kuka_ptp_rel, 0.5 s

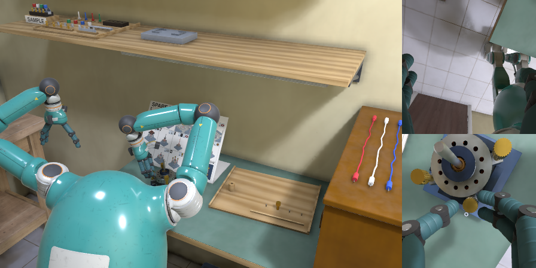R joints 146 40 -85 115 -67 95 90, 364 -19 979, 16 -27 -95, -97 -22 -10, 22, tips 0 -21 146, 12 18 146, -12 18 146. L joints 125 109 -53 121 -51 116 -37, 320 341 1095, 0 0 -100, 0 -100 0, 126, tips 0 75 145, 12 -74 147, -12 -74 147. Torso joints 375. Camera -834 -500 1815, 86 20 -46, 22 -98 0

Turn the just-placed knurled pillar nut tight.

R: PTP_REL {A1 -6.58, A2 -1.27, A3 7.19, A4 -0.19, A5 -2.81, A6 6.40, A7 -61.06}
R: GRIP(25.5)
R: SET_thumb({thumb_x 0.0, thumb_y 1.7, thumb_z 0.2})
R: SET_index({index_x 0.0, index_y -2.0, index_z 1.0})
R: SET_middle({middle_x 0.0, middle_y -1.9, middle_z 0.0})
L: PTP_REL {A1 -0.08, A2 0.01, A3 -0.07, A4 0.08, A5 -0.04, A6 -0.11, A7 -0.02}
